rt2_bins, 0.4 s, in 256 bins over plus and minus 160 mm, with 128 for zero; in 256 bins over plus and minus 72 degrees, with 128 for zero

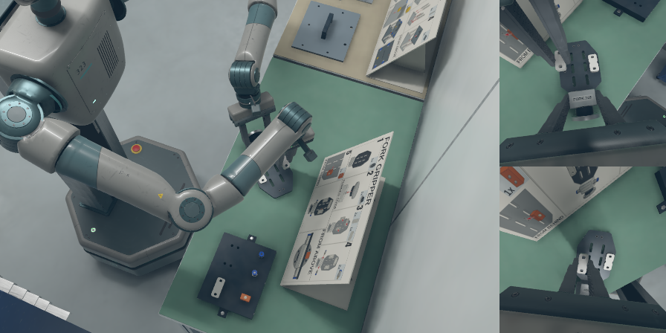R 622 62 68, -6 4 -100, -69 -72 1, 21. L 532 98 34, 29 -28 -92, -70 -72 0, 60. Base. Camera 770 -591 1415, -16 40 -90, 94 35 -1

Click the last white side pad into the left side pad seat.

0 128 128 127 127 129 128 255 128 128 128 128 128 128 156 128 128 128
